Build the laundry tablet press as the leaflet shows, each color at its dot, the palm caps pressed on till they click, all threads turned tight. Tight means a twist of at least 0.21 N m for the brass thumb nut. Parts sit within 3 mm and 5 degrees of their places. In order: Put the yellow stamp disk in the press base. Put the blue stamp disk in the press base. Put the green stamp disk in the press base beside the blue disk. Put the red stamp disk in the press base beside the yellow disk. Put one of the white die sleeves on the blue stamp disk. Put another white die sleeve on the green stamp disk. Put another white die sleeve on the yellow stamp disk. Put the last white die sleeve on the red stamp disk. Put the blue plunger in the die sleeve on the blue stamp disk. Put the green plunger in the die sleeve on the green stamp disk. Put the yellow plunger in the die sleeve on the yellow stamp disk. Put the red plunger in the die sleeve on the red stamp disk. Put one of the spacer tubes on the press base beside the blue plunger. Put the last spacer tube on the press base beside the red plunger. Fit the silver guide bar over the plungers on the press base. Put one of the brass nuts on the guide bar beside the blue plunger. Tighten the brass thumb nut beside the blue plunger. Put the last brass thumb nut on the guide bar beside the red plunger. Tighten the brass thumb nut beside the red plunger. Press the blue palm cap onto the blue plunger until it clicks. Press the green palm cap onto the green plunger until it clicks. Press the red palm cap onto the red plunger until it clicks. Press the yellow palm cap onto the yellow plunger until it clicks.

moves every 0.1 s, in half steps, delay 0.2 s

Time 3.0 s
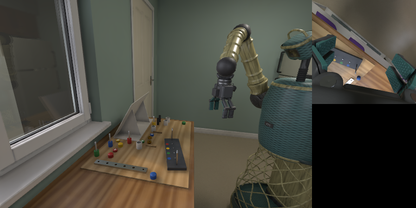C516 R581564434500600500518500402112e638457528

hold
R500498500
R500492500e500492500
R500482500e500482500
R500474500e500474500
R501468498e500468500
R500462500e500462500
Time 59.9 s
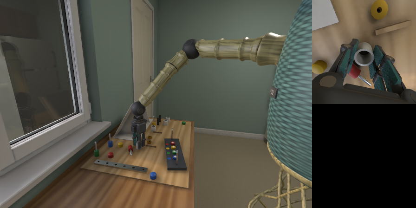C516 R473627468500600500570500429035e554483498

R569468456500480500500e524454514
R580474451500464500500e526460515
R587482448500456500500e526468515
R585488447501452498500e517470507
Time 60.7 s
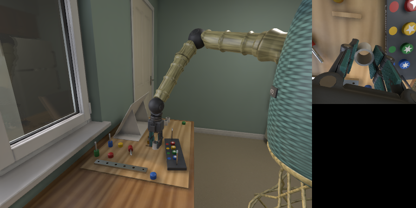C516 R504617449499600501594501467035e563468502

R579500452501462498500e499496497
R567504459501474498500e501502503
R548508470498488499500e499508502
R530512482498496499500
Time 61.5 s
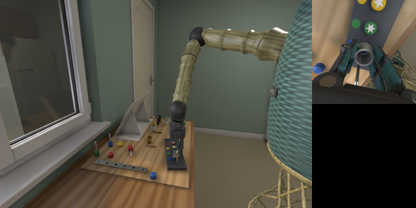C516 R527618435499600500600501501035e563467502

R500504500
R500508500
R500510500
R500510500
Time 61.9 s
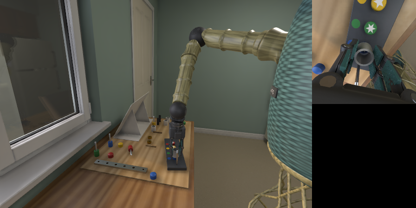C516 R527619435500600500600500501035e562468502

R501508498
R499508497
R498508499502500501500
R500508500
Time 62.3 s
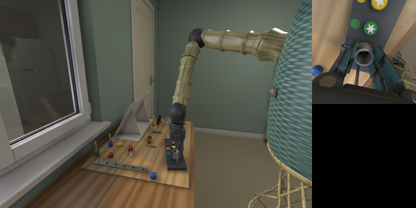C516 R527621435500600500600500501035e561470502

R500508500
R500508500
hold
hold
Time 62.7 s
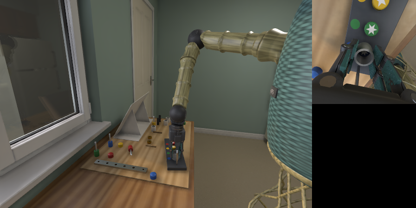C516 R526623435499600501600501501035e561471501

R500500500
hold
hold
hold
R501500498500500500518
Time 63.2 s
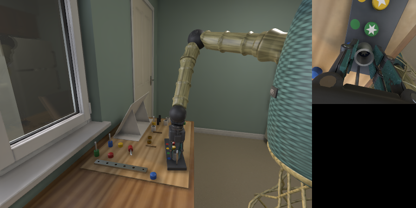C516 R526623435499600501600501501035e561471501

hold
hold
hold
R498494499
R498484499
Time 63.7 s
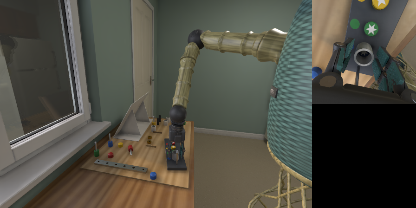C516 R527623435499600501600501501053e561471501

R500472500
R502456501
R495450511e523458506
R485466536500498500500e528466509
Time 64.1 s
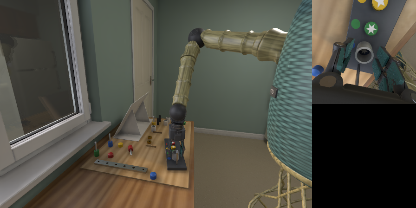C516 R527619435499600501600501501053e562466501

R480488561500496500500e530476513
R471496584500490500500e533482515
R466496598501488498500e537484521
R464496602500486500500e537490521
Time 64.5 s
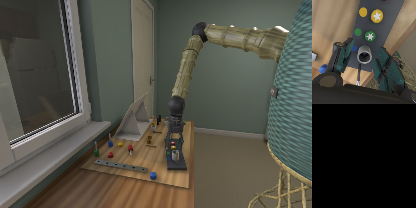C516 R523613445499600501600501503053e569460504

R465498600500484500500e535498519
R465498600500484500500e534508521
R464498602500486500500e536512522
R464498602500486500500e530520520
